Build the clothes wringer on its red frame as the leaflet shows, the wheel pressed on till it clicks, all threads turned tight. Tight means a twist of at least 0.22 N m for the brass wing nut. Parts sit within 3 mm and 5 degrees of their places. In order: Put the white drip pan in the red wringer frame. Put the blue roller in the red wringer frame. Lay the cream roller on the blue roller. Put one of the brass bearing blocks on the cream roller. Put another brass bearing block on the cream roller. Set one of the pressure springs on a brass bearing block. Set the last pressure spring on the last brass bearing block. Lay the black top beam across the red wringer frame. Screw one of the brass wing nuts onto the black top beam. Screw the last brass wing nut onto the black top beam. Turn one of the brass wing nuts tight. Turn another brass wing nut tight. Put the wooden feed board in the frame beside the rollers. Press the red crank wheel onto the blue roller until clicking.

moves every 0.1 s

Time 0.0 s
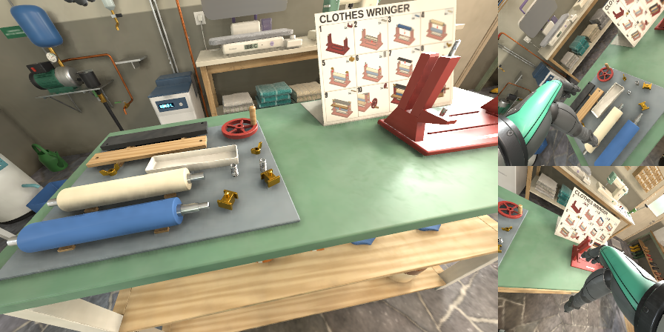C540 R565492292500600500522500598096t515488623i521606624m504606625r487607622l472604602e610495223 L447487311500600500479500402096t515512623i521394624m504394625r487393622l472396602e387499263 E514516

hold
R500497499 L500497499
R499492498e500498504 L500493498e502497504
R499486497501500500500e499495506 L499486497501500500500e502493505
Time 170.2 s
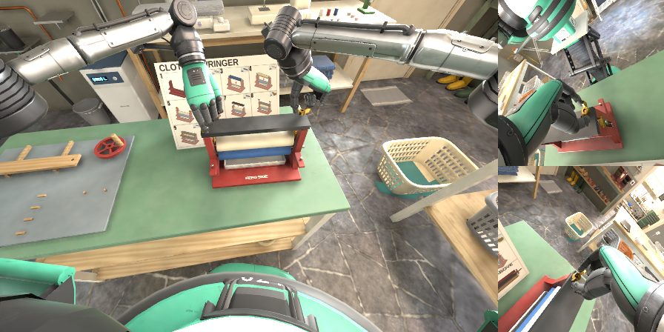C555 R536578359499600500595502530013t516527624i515566625m506544575r490541566l478539559e576521295 L467579342500600500470500595012t515473624i515434625m506457574r490460566l479461560e412529303 E506550

R500483499501480499500t501502499e513473491 L500484498500479501500
R500492499500454499500t500508498i501494499m500500498r500500498l501500499e536481482 L500492498500454501500t500500501
R500499499499440499500t500514497i502487497m500500497r500500497l501500497e550496476 L500499499500440500500t501500501i500499501
R500499499500436500500t500520494i503481494m500500497r500500497 L500499500500436500500i500499500
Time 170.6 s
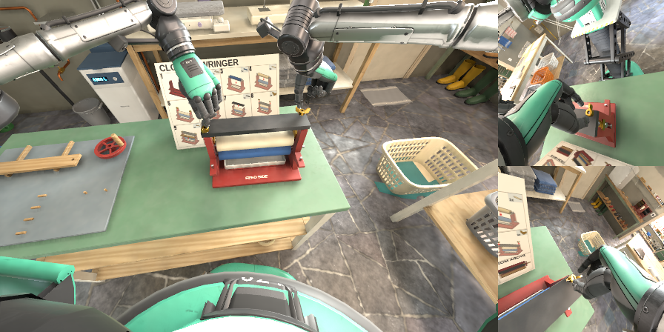C555 R536573360500600500570500571003t516534623i516560624m506544573r490541565l479539558e586514290 L467575343499600500429499570012t514473624i515434625m506457574r490460566l479461560e402528298 E506550

R500499499500436501500t499493502i499506502m500500501r500500501l500500501 L500499500500436499500t501500500
R500499499501437501500l500500502e542508470 L501499500500437499500
R500500499501441501500 L501499499501441499500
R500499499501446501500r500500501l500500501 L501499499501446499500
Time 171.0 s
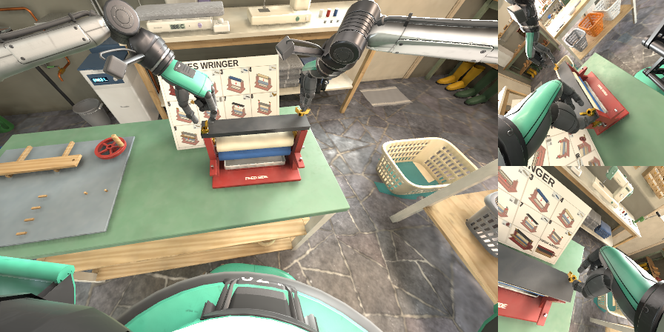C555 R536574360501600500493500600010t515529624i515565625m506544574r490540566l479539559e603518280 L467575343498600500400498492012t515473625i515434625m506457574r490460566l479461560e386528284 E506550

R500500500501449501500 L500501499501449499500
R500499501501450501500 L500500501501450499500
R500499502501451501500 L501499501501451499500
R501500501500450501500 L501499500501450499500
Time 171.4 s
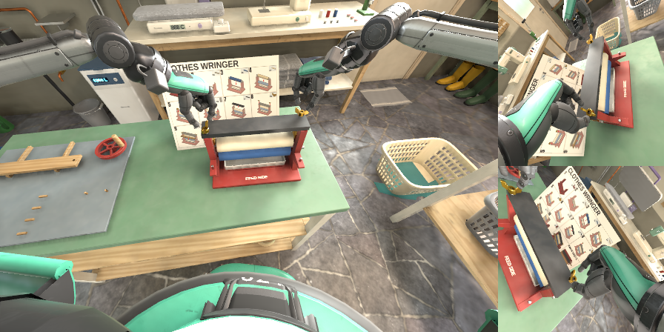C555 R536574360501600501431500572012t515527625i515566626m506544574r490540566l478539559e606524277 L467575343499600500428499430012t515473624i515434625m506457574r490460566l479461560e381527277 E506550

R500500500500449501500 L500499500501448500500e506492510
R500500500500445501500 L500500500500445501500
R500500501500441500500 L500500501500441501500
R500500501500439500500 L500499501500439501500e535492540
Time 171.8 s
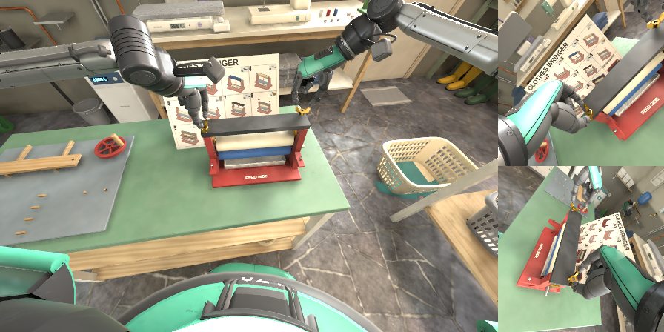C555 R537573360500600501400500506013t515527625i515566626m506544574r490540566l478539559e596530286 L467574343500600499495499400012t515473624i515434625m506457574r490460566l479461560e387524284 E506550

R499501500499439499500 L500499500501439501500
R499504499499449499500 L500504499501450502500
R499512499499471499500 L500513499500472502500
R500517498e485503504 L500518499499490501500e510504508
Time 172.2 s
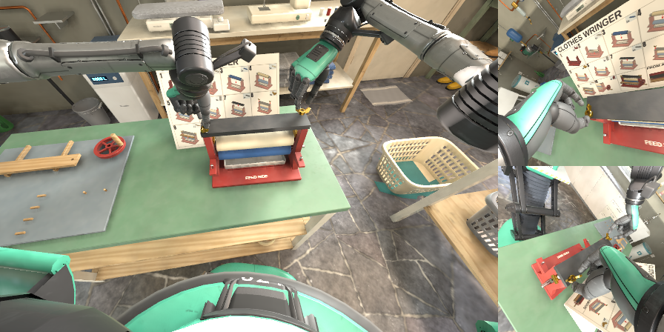C555 R536575359498600501418499443013t515527625i515566626m506544574r490540566l478539559e574530296 L467576343500600500557500418012t515473624i515434625m506457574r490460566l479461560e400523296 E506550

R501512498e499502500 L500511499
R501503499e500499500 L501503499
hold
hold
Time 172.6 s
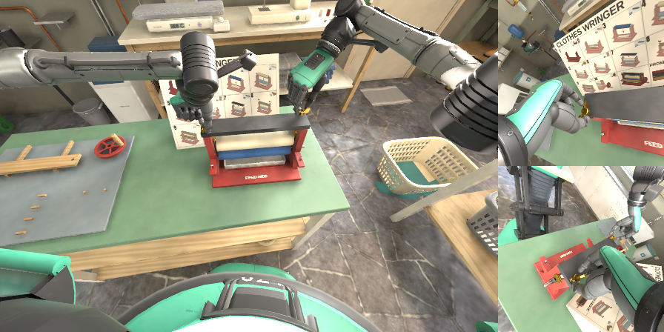C555 R536579359500600500418500442013t515527625i515566626m506544574r490540566l478539559e573531297 L467579343500600500559500419012t515473624i515434625m506457574r490460566l479461560e401523297 E506550

hold
hold
R501500501500523500500 L500499500500523500500
R501500501501546500500 L500500500500547500500
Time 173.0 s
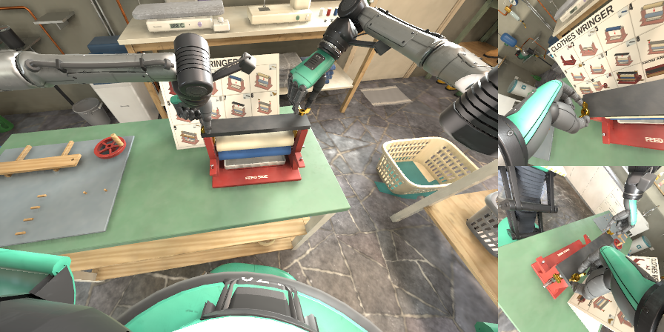C555 R537579360501600500409501459013t515527625i515566626m506544574r490540566l478539559e577531295 L467580343499600499542500409012t515473624i515434625m506457574r490460566l479461560e399524296 E506550

R502500499501560500500e570502466 L499499499500560500500e455502459
R500498498501562501500 L500499498500562499500
R500498499501559502500 L499499499500559499500
R500499500501555502500e534487472 L499499500501555499500
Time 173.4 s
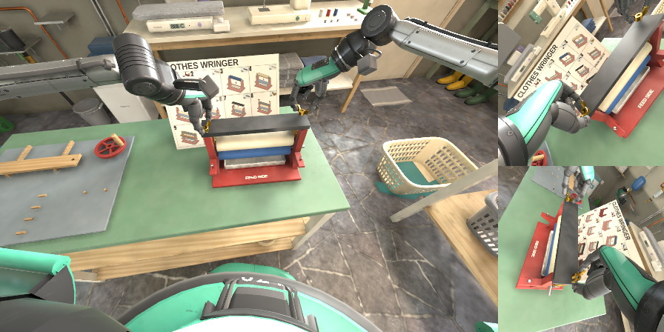C555 R537579360501600501407501538013t514527625i515567626m506544574r490540566l478539559e600531283 L467580343498600499463498407013t516473625i515432625m506457574r490460566l479461560e384525281 E506550

R500499500501551501500 L500499500501552498500
R500499500501549501500 L500499500500549498500i500502501
R499499499501547501500i500499499 L499499500500548498500i500502500
R499499500500548501500 L500499501500548499500e507501511
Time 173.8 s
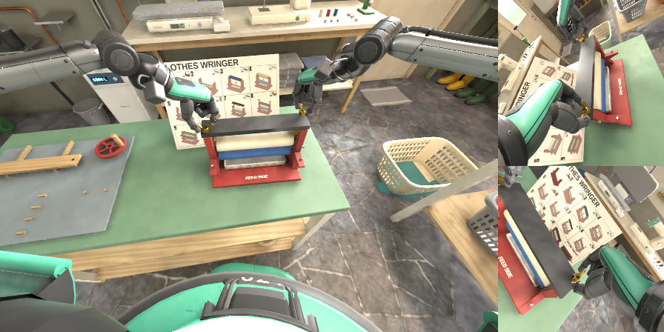C555 R537579360500600501451500587013t514527625i515566625m506544574r490540566l478539559e606524277 L467580342499600500413499451013t516473625i515433626m506457574r490460566l479461560e382527278 E506550

R500500500500549500500 L500499501500550499500
R500500500500552500500t501501500 L500499500500552499500t498500500i500503500
R500499500500557499500 L500499500500557499500
R500500500500561499500i499500500 L500499500500561499500e535504537
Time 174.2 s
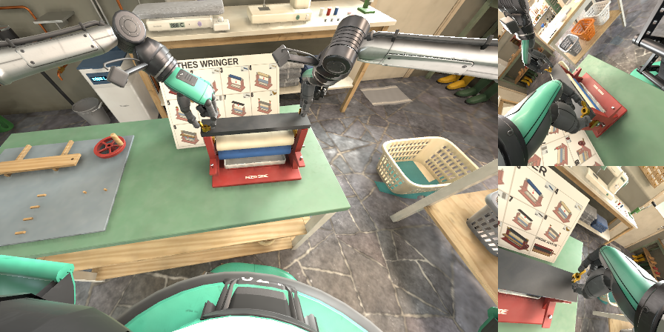C555 R537578360500600500522500597013t514527625i515566625m506544574r490540566l478539559e601521282 L467580342499600500403499522013t515473625i515434626m506457574r490460566l479461560e389528287 E506550

R500500501500563499500t502501499 L500499500499563499500t498499499
R500500501500564499500e450500530 L500499500499564500500i500502499e547499536
R500500500500564499500t502502499 L500500500499564500500
R499496499500557499500e450498521 L500496500500557501500
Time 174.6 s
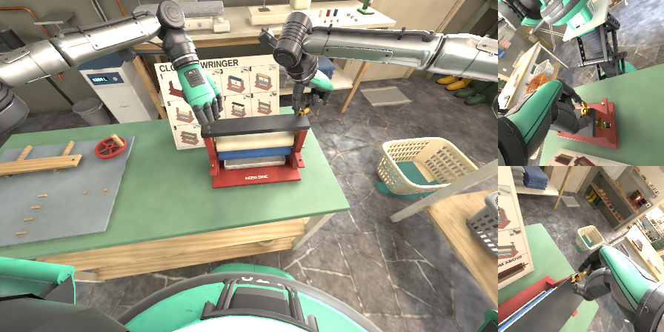C555 R537579360499600501589500546014t514526624i515566625m506544574r490540566l478539559e583522293 L467580342501600500454501589012t515473624i515434625m506457574r490460566l479461560e406529301 E506550

R499488498499535499500t502503500e467488511 L500488500500534501500t499499500
R499480499499506499500t502503500e490480501 L500481500500506501500
R500484499499474500500e519480490 L500484499500473501500
R500495498498450500500e540490482 L500494498500450501500t501500500i500499500e464498480
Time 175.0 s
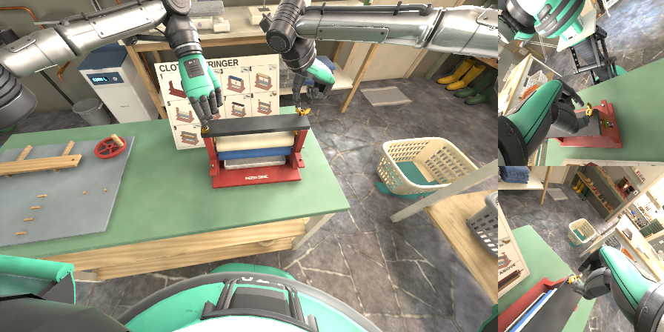C555 R537574360500600501587500549011t516529624i515566625m506544574r490540566l478539559e578516294 L467575342500600500450500587011t514472624i515435625m506457574r490460566l479461560e410527303 E506550

R500500498499439500500t499499500e551500475 L500499499500439500500e454500471
R499499498499437500500 L500500500500437500500
R500499499500436500500 L500499500500436499500i500499500
R500499499500437500500e540508471 L500499500500437499500e461495460
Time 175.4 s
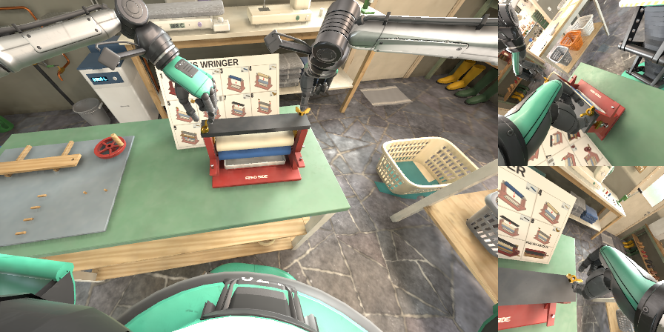C555 R537573360501600500518500598012t515527624i515566625m506544574r490540566l478539559e597517284 L467575343499600500402499518012t515472624i515434625m506457574r490460566l479461560e392527290 E506550

R500499499500441501500 L500499499500441499500
R500499499500445501500 L501499499500445499500
R501500500500448501500 L501500500501448499500
R501500501500450501500 L501500501501450499500
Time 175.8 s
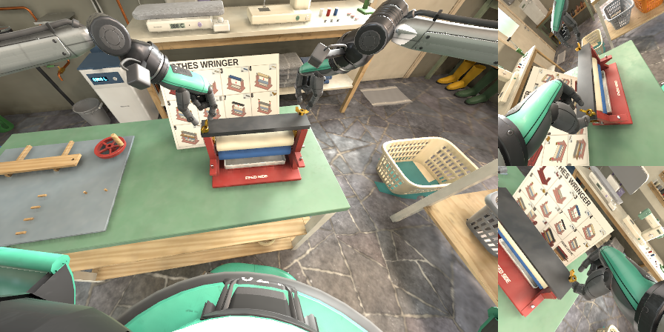C555 R537573360502600501446500584012t515527624i515566625m506544574r490540566l478539559e606521277 L467575343500600499416499446012t515472624i515434625m506457574r490460566l479461560e382525278 E506550

R500500501500451501500 L500500500501451500500
R499499501500451501500e488524513 L500499500500450500500
R499499501499450501500 L500499500501450501500
R500501500499446501500 L500499501501446501500
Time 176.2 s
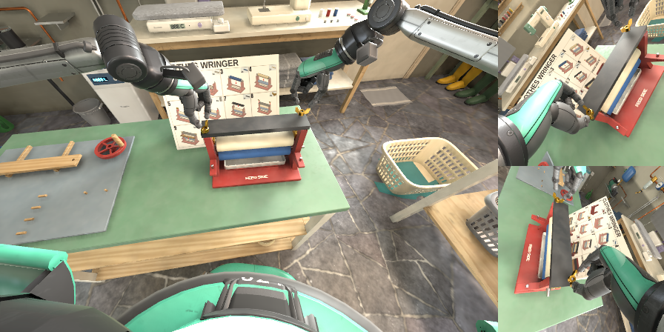C555 R537574360501600501405501532013t515527624i515566625m506544574r490540566l478539559e602530281 L467575343500600499469499405012t515472624i515434625m506457574r490460566l479461560e383523279 E506550

R500501500499441501500 L500500501500441501500
R500500500499439500500 L500500501500439501500
R499500500499440500500 L500500500500440501500e544490541
R499505499500454499500 L500505500500454502500
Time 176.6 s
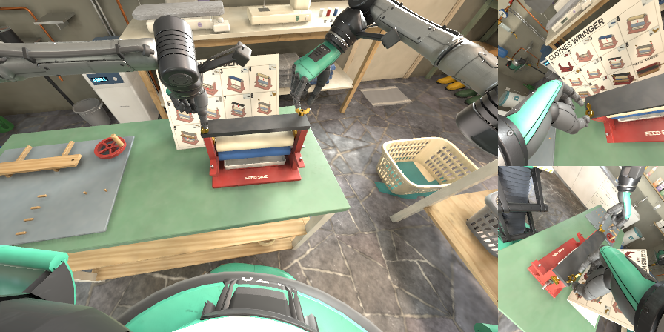C555 R537574360499600501412499453013t515527624i515566625m506544574r490540566l478539559e581532294 L467575343501600500548499412012t515472624i515434625m506457574r490460566l479461560e395521292 E506550

R499514499500476499500 L500514499500475502500
R501517499500504499500 L500517498500504502500
R501511499500532499500e541510486 L500511499500532501500
R501502500500551499500e562505472 L500502499500551500500
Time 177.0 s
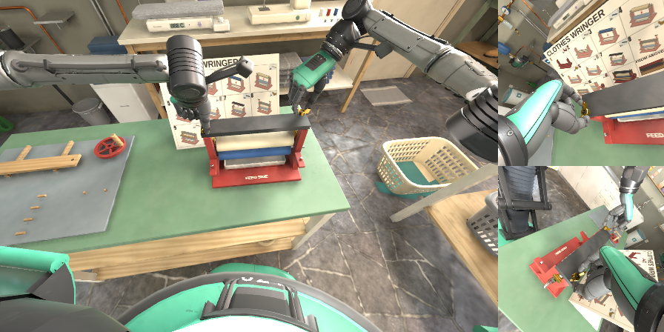C555 R537579360501600501406501466013t515527624i515566625m506544574r490540566l478539559e580534294 L467580343500600499534499406012t515472624i515434625m506457574r490460566l479461560e397522294 E506550

R500498499500560500500 L500499499500560500500
R500498499501561501500 L500499498500561499500
R500498499501558502500 L499499499501558499500
R499498500501554502500i500499500e531486474 L500499500501554498500
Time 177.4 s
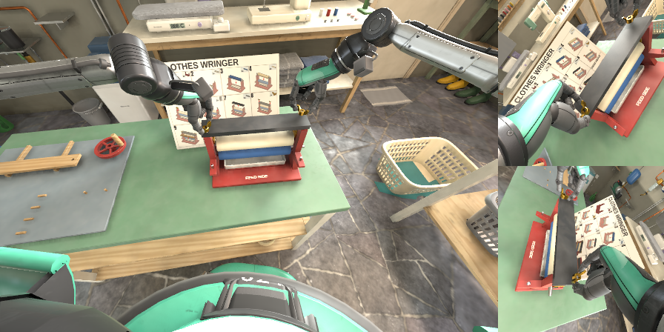C555 R537579360501600500410501544013t514527624i515567625m506544574r490540566l478539559e601533282 L467580342499600499456499410013t516472624i515432625m506457574r490460566l479461560e384525280 E506550

R499498500501551501500 L500499500501551499500t499501501i500502500
R499499499501549501500 L500499501500549499500
R499499499501549501500t502501501e504482496 L499499501500549499500t498500501i500502500
R499499499501550501500 L500499500500550498500
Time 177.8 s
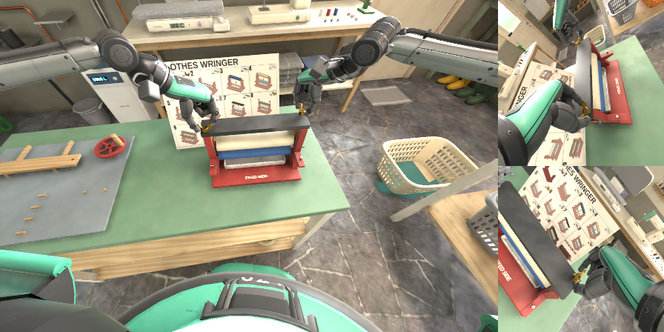C555 R537578360500600500458500591013t514527625i515567625m506544574r490540566l478539559e606526277 L467580342499600500409499458013t516473625i515433626m506457574r490460566l479461560e382526278 E506550

R499499500501551500500 L500499500500551499500t498499500i500502500e516503522
R499499501500554500500t503501500 L500499500500555499500t498499499
R500499501500559499500 L500499500500559499500
R500500500500563499500e459495530 L500500500499563499500i500502499e539504539
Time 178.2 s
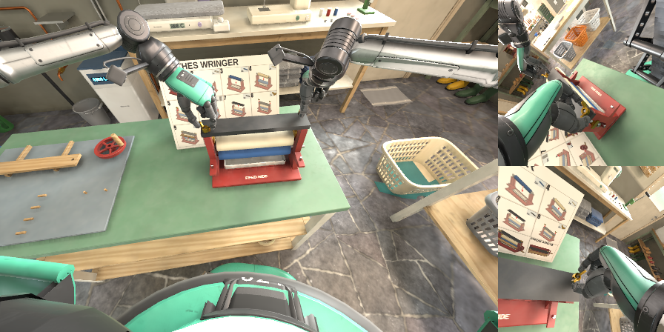C555 R537579360499600500532501595013t515527625i515566625m506544574r490540566l478539559e599523283 L467580342500600500405500532013t515473625i515433626m506457574r490460566l479461560e390529288 E506550

R500499501501564499500 L500500500499564500500
R500499501501564499500t502501499 L501499500500564500500e549495536
R500499500500563499500e446500525 L501499500500563501500
R499492499500546499500e456488517 L500491500500546501500
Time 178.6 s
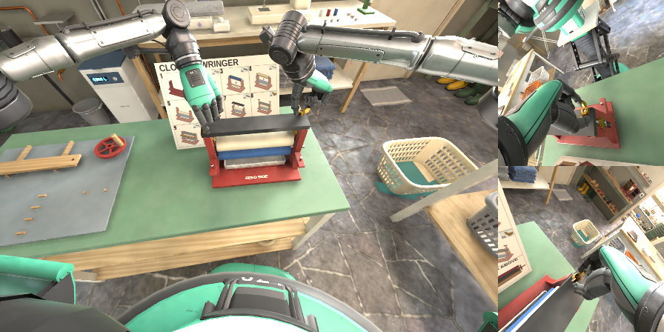C555 R537579360499600500593501537013t515526624i515566625m506544574r490540566l478539559e581524294 L467580342500600500463500593013t515473624i515434625m506457574r490460566l479461560e408528302 E506550

R500482500500523498500e476479506 L500482500499523501500
R500480499e492482500 L500481499
R500488499t502502500e498491499 Lt500499500
Rt499500500e500497499 Lt501500500i500499500
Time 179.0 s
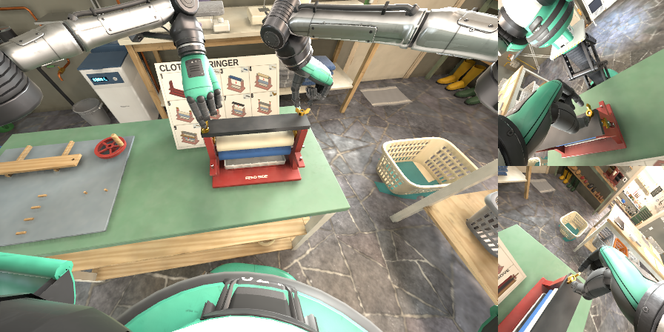C555 R537574360500600500596500527012t517528624i515566625m506544574r490540566l478539559e575517296 L467575342500600499473501596011t514472624i515435625m506457574r490460566l479461560e413525305 E506550

hold
hold
hold
R500498499500476501500t499500500 L500499499501476500500
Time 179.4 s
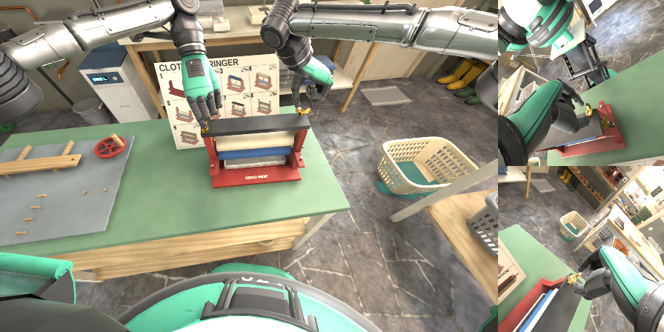C555 R537574360500600500596500529012t516527624i515566625m506544574r490540566l478539559e574517295 L467575342500600499471501596012t515473624i515434625m506457574r490460566l479461560e413525304 E506550

R500498499500452501500e541491483 L501499499501452500500e464501480
R500498498500439501500 L499499499500438500500
R499499498500437500500 L500498499500436500500e454498467
R500499499501436500500e547502470 L500499500500436499500
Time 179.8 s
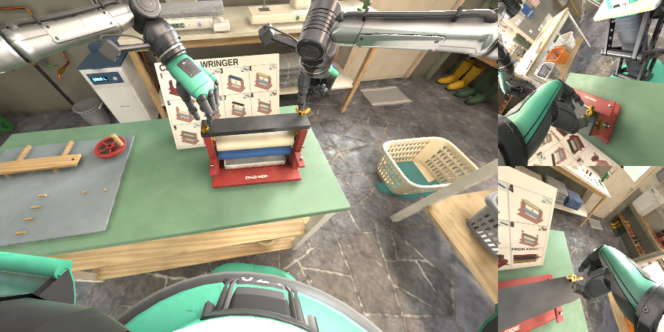C555 R536573360500600500543500590012t515528624i515566625m506544574r490540566l478539559e592515288 L467574343498600500410498543012t515473624i515434625m506457574r490460566l479461560e397525295 E506550

R500500499501437500500 L500500500500437499500
R500499499501442501500e533508474 L500499500500441499500
R501499499501446501500e523506480 L500499499501445499500
R501499500500449501500 L500499500501449499500
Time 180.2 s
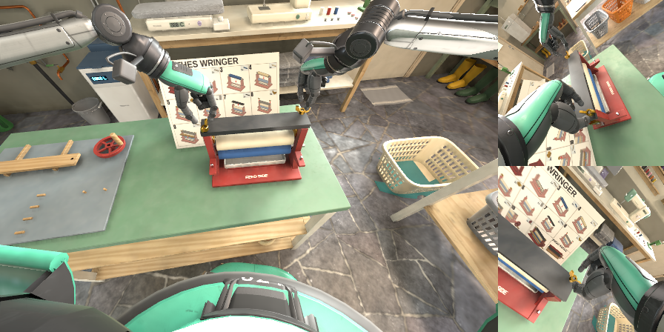C555 R536573359501600501467500594012t515528624i515566625m506544574r490540566l478539559e604517278 L467574342499600500406499466012t515473624i515434625m506457574r490460566l479461560e384524281 E506550

R501498501500451501500 L501498500501452499500
R500501501500453501500 L501501500501453499500
R500500502501452501500e494529509 L500500500501452500500
R500500501500451501500e485536516 L500500500501450500500
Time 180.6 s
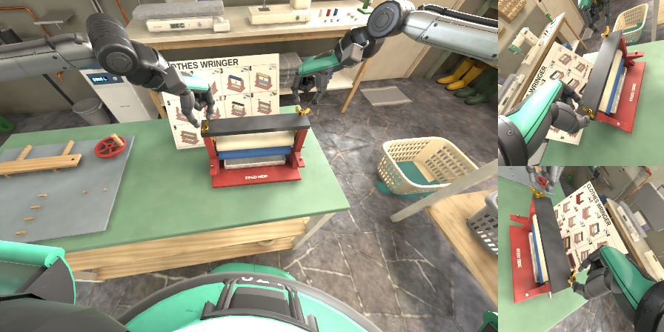C555 R536573360501600501416500554012t515528624i515566625m506544574r490540566l478539559e605524278 L467574342500600500447499415012t515473624i515434625m506457574r490460566l479461560e382522277 E506550

R500501500500448501500 L500499501501448500500
R500501500500443500500 L500500501500443501500e524497531
R500500500500439500500 L500499501500439501500
R500500500500438499500 L500500500500438501500e542490542
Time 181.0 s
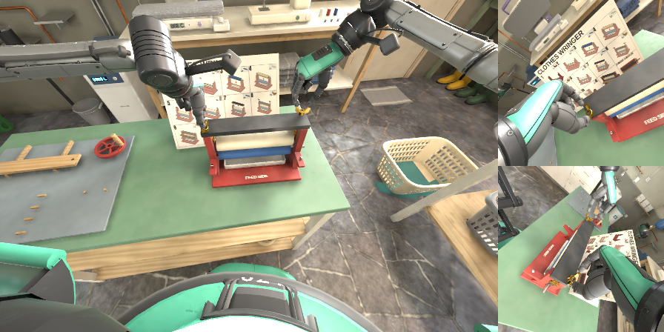C555 R537573360499600501402499478012t515528624i515566625m506544574r490540566l478539559e591532289 L467574343501600500523500403012t515473624i515434625m506457574r490460566l479461560e390521287 E506550

R500503500500446499500 L500502500501446501500
R499510499500467499500 L499511500500467502500
R500517499499495499500 L500517499500494502500
R501513499499526498500 L500514499499525501500
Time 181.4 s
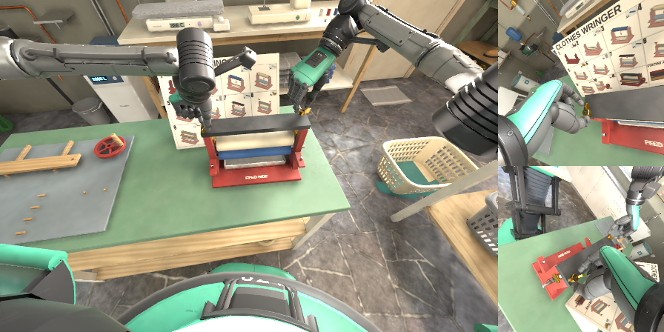C555 R536579359499600501415499448012t515528624i515566625m506544574r490540566l478539559e575532296 L468579343500600500553500415012t515473624i515434625m506457574r490460566l479461560e401520296 E506550

R501504500500548499500e558508474 L500505499500548501500
R501499499500560500500e565502466 L500500498500560500500
R500498498500562501500 L500498498500562500500
R499499499501558501500 L500499499500559499500
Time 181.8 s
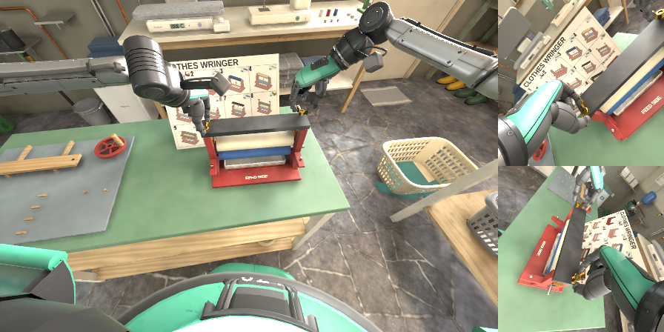C555 R537579360501600500403501524013t513527624i515566625m506544574r490540566l478539559e597534285 L467580343499600499477499403013t515473624i515432625m506457574r490460566l479461560e386523284 E506550

R499499500501554501500 L500499500501555499500
R499499500501551502500t502500500 L500499500501551499500i500502500
R500498499501549502500t503500500e514483487 L500499500501549499500
R500498499501547501500e506479494 L500499500500548499500
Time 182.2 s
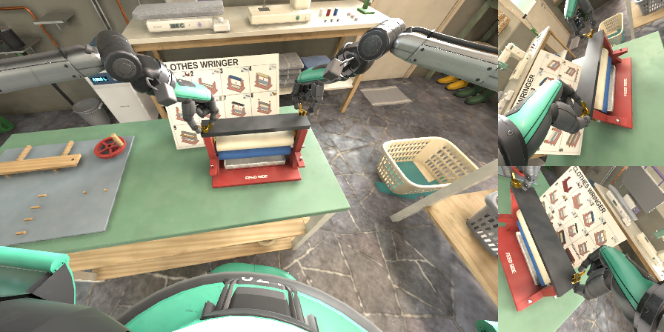C555 R537579360500600501440499580013t514527624i515566625m506544574r490540566l478539559e606530277 L467580342498600500420499440013t515473624i515433625m506457574r490460566l479461560e382525277 E506550

R499499499500548500500 L499499500500548499500
R498499500500550500500t503501500 L499499500500550499500t499499500i501502500
R499500500500553500500t503501501e482492517 L500499500499553499500
R499499501501558500500 L500499500499558499500
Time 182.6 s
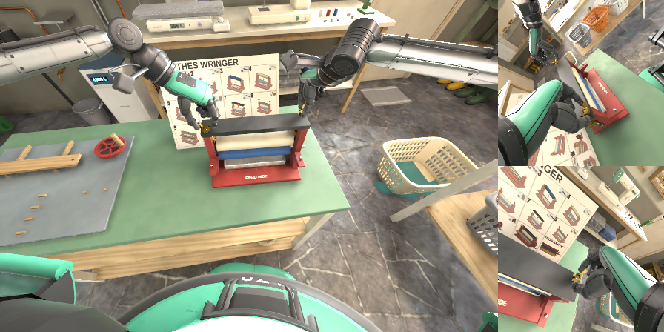C555 R537579359499600500506500600013t515527625i515566625m506544574r490540566l478539559e603525280 L467580342499600500400499505013t516473625i515433626m506457574r490460566l479461560e386527284 E506550

R500499501500562499500 L500499500499562499500i500503500
R500499501500564499500e455497531 L500499500499564500500
R500499501500564499500 L501500500499564500500t498499500e548498536
R500499501500564498500e445501527 L501500500500564500500i500503499
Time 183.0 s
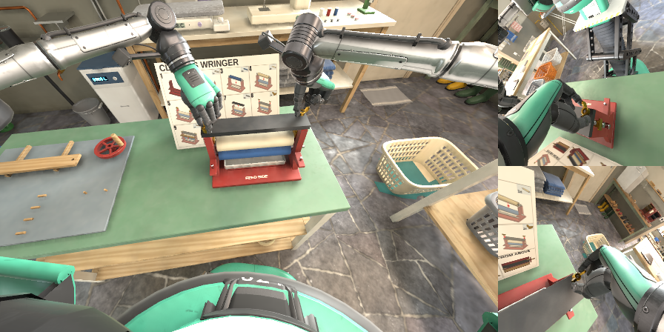C555 R537579360498600500580502560013t516526625i515566625m506544574r490540566l478539559e588524291 L467580342500600500440500580012t515473625i515434626m506457574r490460566l479461560e402529298 E506550

R500495500500553498500t501502499e453492519 L500494500500553501500
R500485500500530498500e471482509 L500485500500530501500
R500479500501500499500e496472498 L500481500500499501500
R500485499501468500500e524474487 L500487499500467501500t499500499
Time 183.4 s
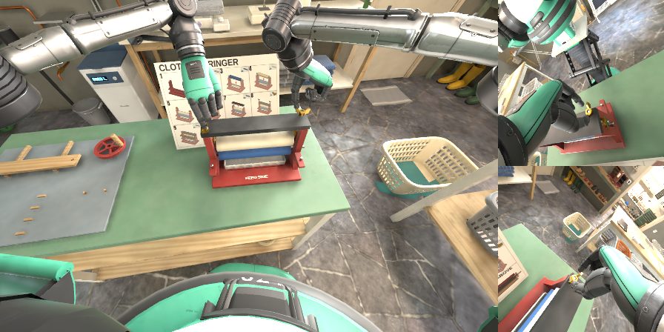C555 R536574360499600501593501536012t516528624i515566625m506544574r490540566l478539559e576519295 L467575342500600500463500593011t514472625i515436625m506457574r490460566l479461560e411527303 E506550

R501495498500447500500t499500500e543488480 L500495498500446501500t501500500i500499500
R500499498500438499500 L500499499500438500500t501501500i500498500
R500500500500436500500 L500499500500437499500
R500499500500436500500 L500499500500436499500
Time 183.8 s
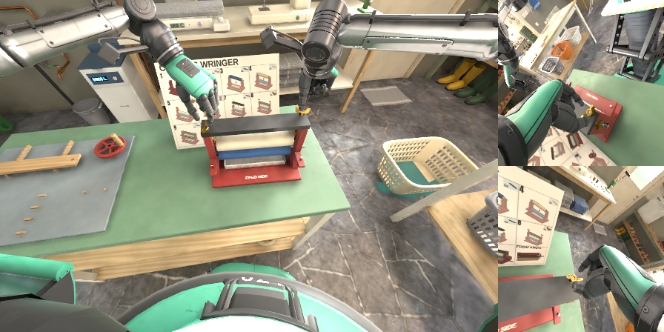C555 R536574360500600499535501593012t515528624i515566625m506544574r490540566l478539559e594516286 L467575343499600500406499535012t515473624i515434625m506457574r490460566l479461560e395527293 E506550

R500499499501438500500e538507471 L500499499500438499500
R500498499501443501500 L501499499500443499500
R500499500501447501500 L501499499501448499500
R501500501501450501500 L501501500501450499500
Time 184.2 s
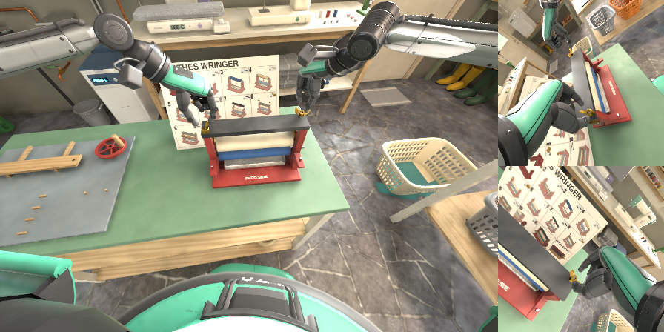C555 R536574360501600500460500592012t515528624i515566625m506544574r490540566l478539559e605520278 L467575343499600500408499460012t515473624i515434625m506457574r490460566l479461560e384526281 E506550

R501500502501451501500 L500500501501451499500
R501500502501451501500 L500500500501450500500
R500500501500449501500e487527515 L500499500501449500500e505490504
R500499500500448501500 L501499500501448500500
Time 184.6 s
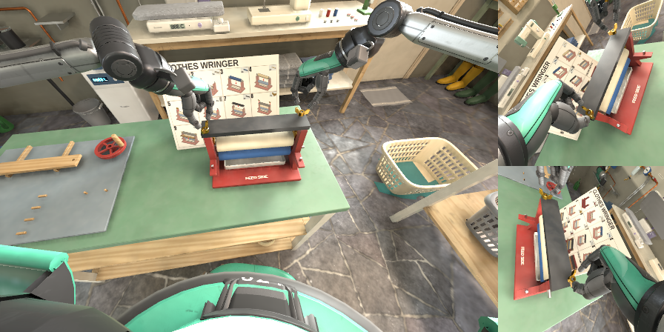C555 R537574360500600501411500546012t515528624i515566625m506544574r490540566l478539559e604527279 L467575343500600500455500411012t515473624i515434625m506457574r490460566l479461560e382524278 E506550

R500501500500444500500 L500499501500444500500
R500500501500440500500 L500500501500440501500e532487537
R499501500499438500500 L500500501500438501500
R499500500500440500500 L500500500501440502500
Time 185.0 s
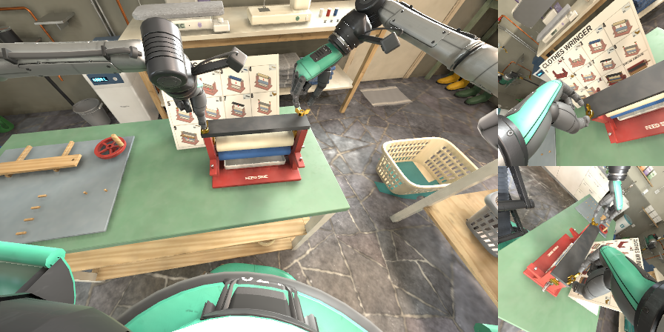C555 R537574360499600501406499467012t515528624i515566625m506544574r490540566l478539559e587532291 L467575343501600500534499406012t515473624i515434625m506457574r490460566l479461560e392519289 E506550

R499507499500458499500 L500508499500458502500
R500516499500480499500e472499510 L500516499500480502500
R501517498 L499516499
hold
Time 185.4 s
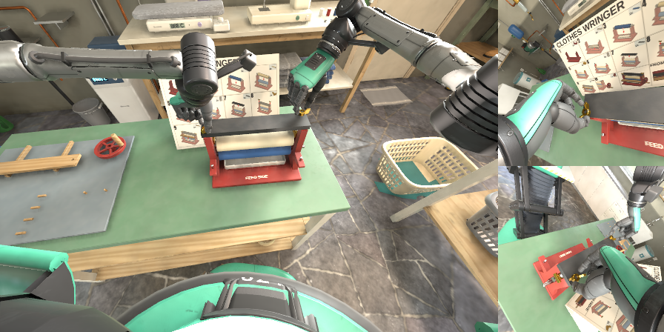C555 R536579359498600501419499442012t515528624i515566625m506544574r490540566l478539559e574531297 L467580343500600500559500419012t515473624i515434625m506457574r490460566l479461560e401521297 E506550

L501501499
hold
hold
hold
R500500501499524499500 L499500500500524499500e480497484
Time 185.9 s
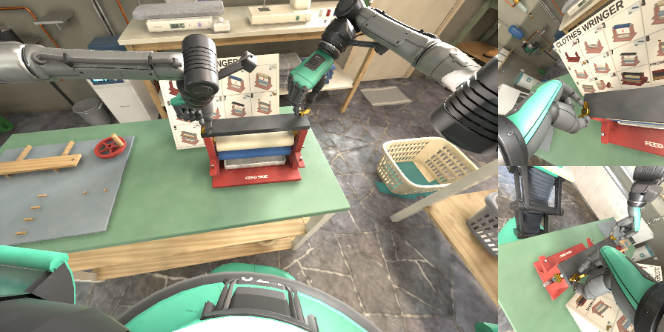C555 R536579359499600501418500442012t515528624i515566625m506544574r490540566l478539559e574532297 L467580343499600500559500419012t515473624i515434625m506457574r490460566l479461560e401521297 E506550

R501501501499549498500 L499500500499549499500
R502500500500563499500 L499500498500563499500
R501498499501563500500e560497463 L500499498501563499500
R500498499501559501500 L500499499501559499500
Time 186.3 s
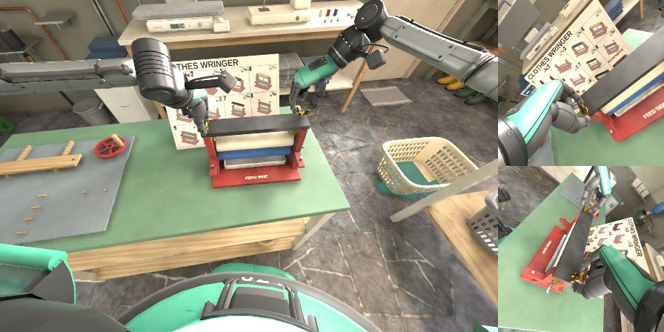C555 R537579360502600500401502512012t515528624i515567625m506544574r490540566l478539559e596533286 L467580343499600499489499401013t516473625i515432625m506457574r490460566l479461560e386523284 E506550

R500499500501554502500 L500499500501555499500e482503475
R500499500502551501500t501500500 L500499500501551499500i500502500
R500499499502549501500t501500500 L500499500501549498500
R500500499501547501500t501500500 L500499500500548498500t499499500i500502500
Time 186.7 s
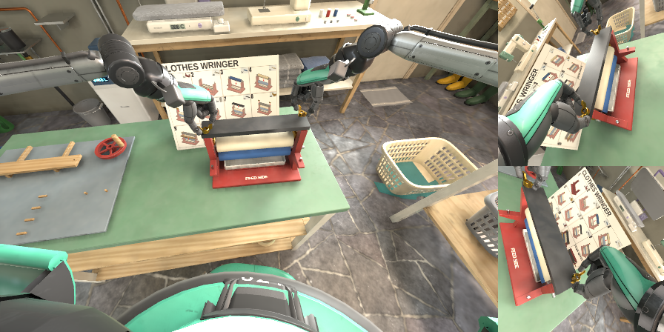C555 R537580360502600500433501574013t514527624i515567625m506544574r490540566l478539559e606527278 L467581342499600500426499433013t515473625i515432626m506457574r490460566l479461560e382525277 E506550

R500500500500548501500 L500499501500548499500
R500500500500550500500t502500500 L500499501500549499500i500503500
R500500500501552499500i500499500 L500500500500552499500
R500500500501557499500 L500500500500557499500t498499499i500503499
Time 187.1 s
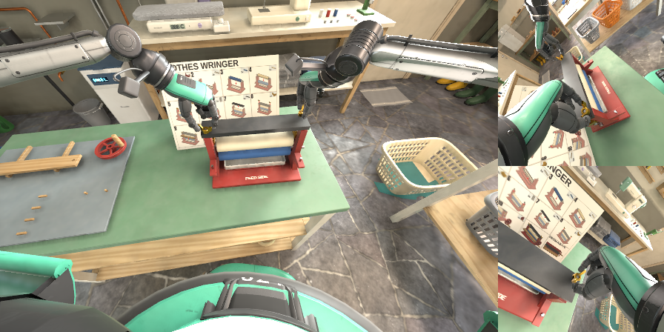C555 R537580360500600500495500600013t515527624i515567625m506544574r490540566l478539559e603524280 L467581343499600500400499494013t516473625i515433626m506457574r490460566l479461560e386527284 E506550

R500499501500561499500 L500500500500562499500
R500499501500564499500e454497532 L500500500500564499500
R500500500500564498500t502501500 L500500500500564500500e547500537
R500500500500564498500 L499500500500563501500e549494533
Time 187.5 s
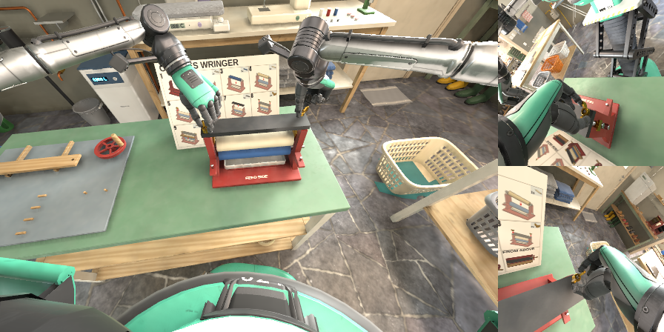C555 R537579360499600500572500570014t514526625i515566625m506544574r490540566l478539559e587523291 L467581342501600500430501571012t515473624i515435625m506457574r490460566l479461560e402529298 E506550

R499495499499554499500e451495520 L500495501500554501500t499498500i500501500
R499486499499532499500t502502500e467481510 L500486500500532501500
R500480499500503499500t502502500e491472500 L500481500500503501500i501500500
R500485499499471499500e520477489 L499485499501471502500i500499500
